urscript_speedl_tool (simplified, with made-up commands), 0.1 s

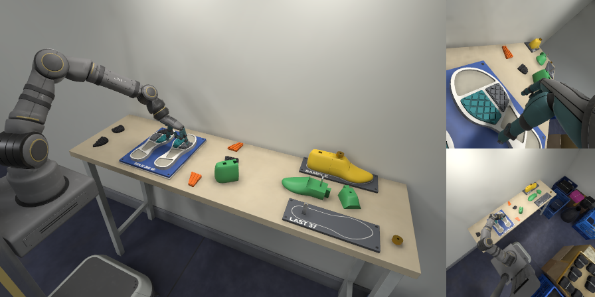R -185 591 914, -1 100 -1, 94 1 -34, 55, tips 12 -7 104, 12 85 105, 6 36 62. Base. Camera 662, 0 57 82, 100 -1 0

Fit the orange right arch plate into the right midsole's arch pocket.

speedl(in_tool([-0.163, 0.160, 0.016, 0.00, 0.02, -0.07]), a=5)
rq_move(81)
set_thumb([0.000, 0.000, 0.000])
set_index([0.000, 0.000, 0.000])
set_middle([0.000, 0.000, 0.000])
set_base([0.000, 0.000, 0.00])
